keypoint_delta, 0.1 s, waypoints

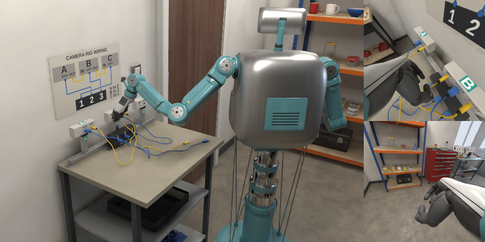R 791 647 1966, -18 82 54, 95 0 32, 10, tips 18 30 107, 17 65 108, 7 44 74. L -299 677 1621, -10 86 50, 55 -37 75, 9, tips 18 -30 106, 18 -64 108, 7 -43 74. Base. Camera 860, 1 39 92, 100 -2 0

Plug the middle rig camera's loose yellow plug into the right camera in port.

R500500501505500502497500498t500500500i500500500m500500500 L535488468531498503518502504t500500500i500500500m500500499 B500500500
